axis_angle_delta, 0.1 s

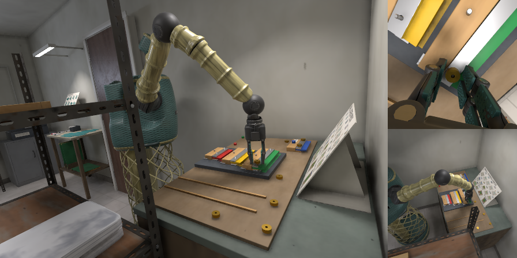R 673 -576 82, 0 0 -100, 99 -15 0, 32. Camera 563 -1425 404, -17 97 -19, 98 15 -12

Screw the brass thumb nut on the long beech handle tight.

position: 0.0 -0.1 -0.1; rotation: 0.00 0.00 -1.00 16.9; gripper: 0.0
